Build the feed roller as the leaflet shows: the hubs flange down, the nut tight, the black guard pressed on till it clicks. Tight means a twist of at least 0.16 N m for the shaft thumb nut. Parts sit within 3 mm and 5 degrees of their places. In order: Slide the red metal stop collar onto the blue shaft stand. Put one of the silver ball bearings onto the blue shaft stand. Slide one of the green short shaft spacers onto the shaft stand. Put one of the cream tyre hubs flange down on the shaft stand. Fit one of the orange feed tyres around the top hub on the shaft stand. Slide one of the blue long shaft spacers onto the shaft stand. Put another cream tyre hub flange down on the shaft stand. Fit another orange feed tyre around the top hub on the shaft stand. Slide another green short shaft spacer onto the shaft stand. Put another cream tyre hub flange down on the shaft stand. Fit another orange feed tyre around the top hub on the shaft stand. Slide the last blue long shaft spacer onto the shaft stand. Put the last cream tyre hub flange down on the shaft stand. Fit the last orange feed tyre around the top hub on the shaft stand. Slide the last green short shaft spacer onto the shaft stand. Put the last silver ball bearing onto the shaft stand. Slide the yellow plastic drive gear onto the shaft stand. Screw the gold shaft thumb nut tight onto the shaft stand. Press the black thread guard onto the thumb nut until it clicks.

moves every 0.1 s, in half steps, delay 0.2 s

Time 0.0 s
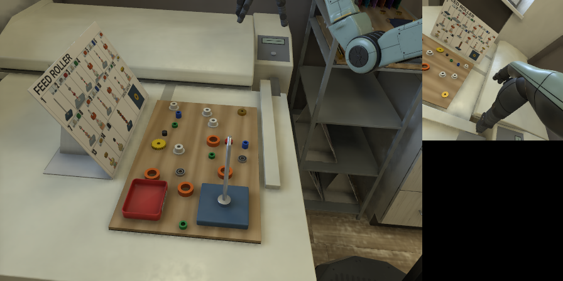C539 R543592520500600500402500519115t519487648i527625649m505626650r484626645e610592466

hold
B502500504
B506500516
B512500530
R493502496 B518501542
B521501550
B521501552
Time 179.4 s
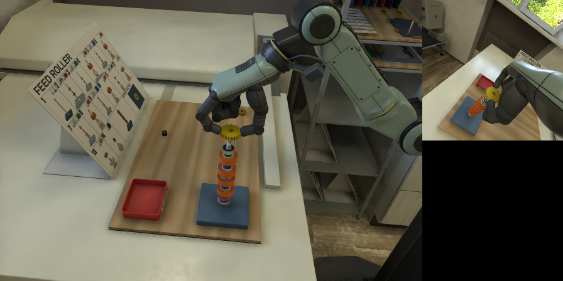C539 R514603387497599490400497502021t522528629i523583630m508554576r487552568e613601397

R500520500
R500520500
R500520500
R500520500
R500518500
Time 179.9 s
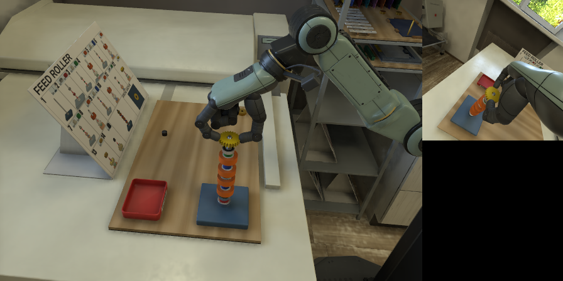C539 R514609387497599489400497502021t522528629i523583630m508554576r487552568e617602397

R500516500
R500510500
hold
hold
Rt500506498i501493498
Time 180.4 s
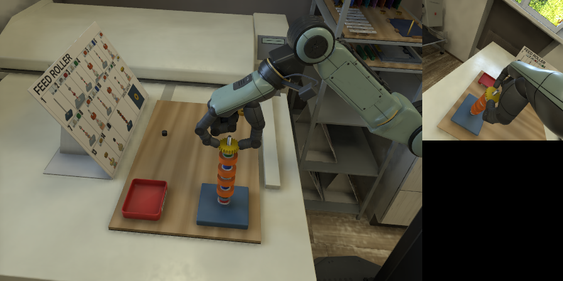C539 R514612388497599489400497502021t522528629i523583630m508554576r487552568e619603397

Rt500502499i500498499
Rt500499500i500501500
hold
Rt500498500
Ri500501500
Rt500497500i500503500
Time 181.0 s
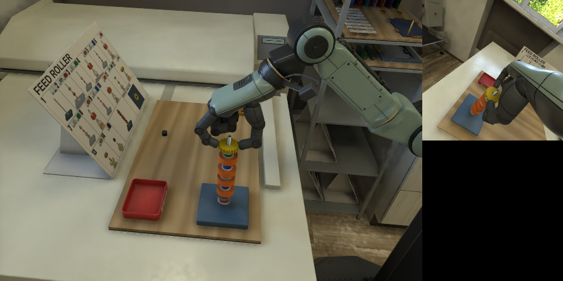C539 R514612388497599489400497502024t522526629i522585631m508554576r487552568e619603397

Rt499494502i499506501m500499504r500499503
Rt499496501m500498508r500499506
Ri499502500m500498509r500499506
R501500502m500500507r500499507
R501496519m500501506r500498505
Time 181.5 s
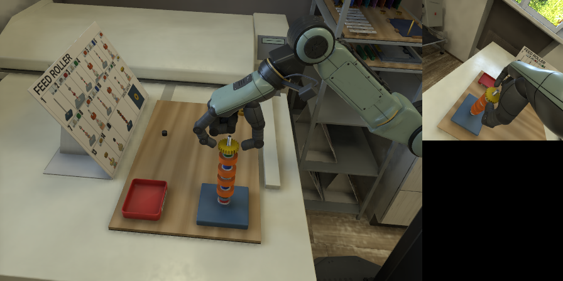C539 R514612387497599490400497502031t521521630i522591631m508552583r487551573e619603397

R503494538t500501500r500498505
R507498562
R511508579502498500500t501502499i501498500
R517524587t501505499i501495500
R520536590502496499500
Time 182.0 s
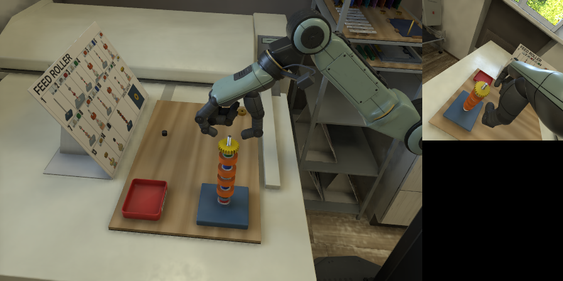C539 R515612400496599490400496501030t521523630i522590631m508553589r487548579e619603400

R520540590502496499500i500496499
R520538590504496499500t500502500
R520540590504496499500t500500499i500498499
R522540590504496499500t500503499i500496499m500500498r500500498
R522540590504494499500t500501500i500500501m500500501r500500501
